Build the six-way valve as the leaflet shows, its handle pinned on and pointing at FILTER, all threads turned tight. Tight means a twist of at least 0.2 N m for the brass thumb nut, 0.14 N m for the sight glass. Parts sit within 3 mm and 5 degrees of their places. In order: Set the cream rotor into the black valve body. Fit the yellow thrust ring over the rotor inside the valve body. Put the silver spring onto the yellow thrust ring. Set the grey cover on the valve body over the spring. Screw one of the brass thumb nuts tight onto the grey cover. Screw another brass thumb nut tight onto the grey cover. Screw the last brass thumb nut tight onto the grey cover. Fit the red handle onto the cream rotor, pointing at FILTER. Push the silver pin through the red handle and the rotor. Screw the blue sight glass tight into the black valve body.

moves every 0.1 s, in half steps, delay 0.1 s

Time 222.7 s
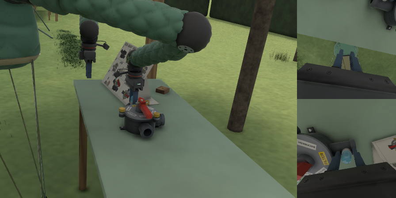C521 R492633576501600500444501583037e530527467 L437607583501600500531499405021e401525700

R497496499500388500500
R497496499500396500500
R497498499497434499500
R498498501499474498500
R496498502
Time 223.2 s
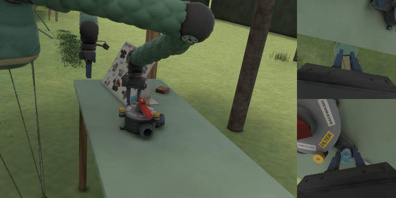C521 R492633575501600500404501527037e531521471 L437607583501600500531499405021e401525700

R496498500500500500500
hold
hold
R498496501500544500482e499510503
R498496501500588500500
R497498499502610499500
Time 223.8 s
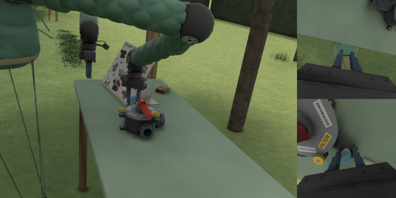C521 R492633575501600499416501554027e531523469 L437607583501600500531499405021e401525700

R496498500502610499500e493532488
R496498500502610499500
R496498500502610499492
R496498500502610499500e492532490
R496498500502608499500
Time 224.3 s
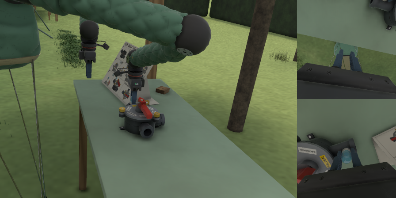C521 R492633576501600499499501600026e529531465 L437607583501600500531499405021e401525700

R496498500502610499500
R496498500502612499500e491532489
R497498499504610498500
R497498499503608497500
R497498497501608497500e491528493
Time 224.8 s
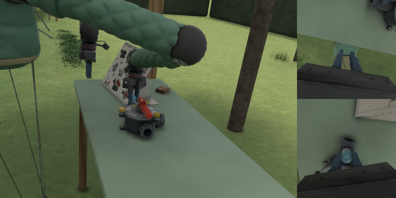C521 R492633576500600500583500556026e526539461 L437607583501600500531499405021e401525700

R495498498501606497500
R495498498501590497500
R495498498501572497500
R495498498501560497500
R495498498501558497500e496514502
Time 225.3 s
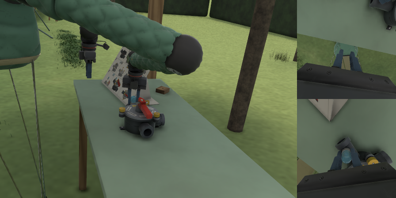C521 R493633576501600500599499484026e524544459 L437607583501600500531499405021e401525700

R495498498501558497500
R495498498499554498500
R495498498499542498500
R498496501500496500500
hold
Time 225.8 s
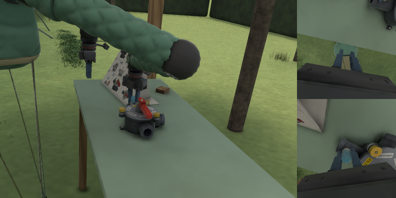C521 R493633576501600500587499451026e523547458 L437607583501600500531499405021e401525700

hold
hold
hold
R497496499500516500500
R497496499500532500500
R497496499500528500500
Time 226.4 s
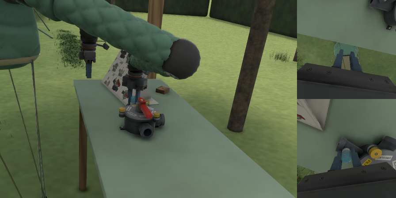C521 R493633576501600500586499449026e523547458 L437607583501600500531499405021e401525700

hold
R496496502500504500500
hold
hold
R497496499500502500515
hold
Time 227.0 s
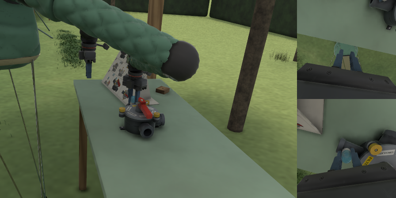C521 R493633576501600500582499442026e522548457 L437607583501600500531499405021e401525700

hold
hold
R496498502
hold
hold
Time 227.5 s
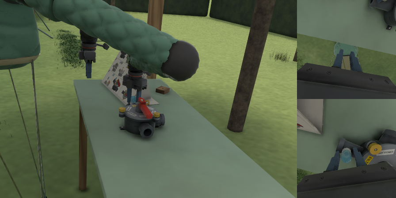C521 R493633576501600500581500442041e522548457 L437607583501600500531499405021e401525700

hold
R497482499 L496498502500500500540
R497462499 L496498500500500500540
R497434499e510470503 L497498499500500500540
R496414502500500500538 L497498499500500500540
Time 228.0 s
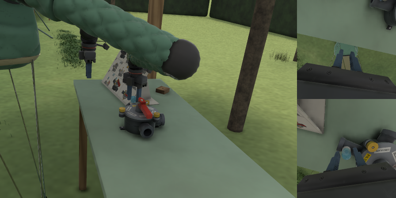C521 R493626576501600500581500441041e523545457 L437607583500600500531500405024e401525700

R496398502 L498496501500500500540
R498392501 L496496502500500500533
R497390499e512454502
R498394501
R496414502
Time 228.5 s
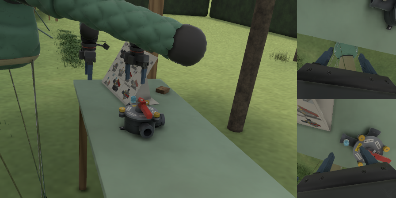C521 R493600576501600500581500442079e526533455 L437607583500600500531500405079e401525700

R496440502
R497472499
L497498499
R498498501
R496498502
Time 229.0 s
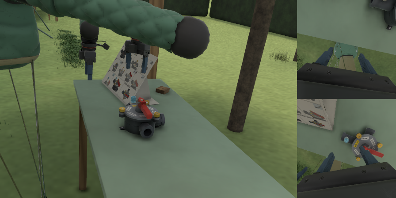C521 R493592576501600500581500441079e526530455 L437607583500600500531500405079e401525700

hold
hold
hold
L496498500
hold
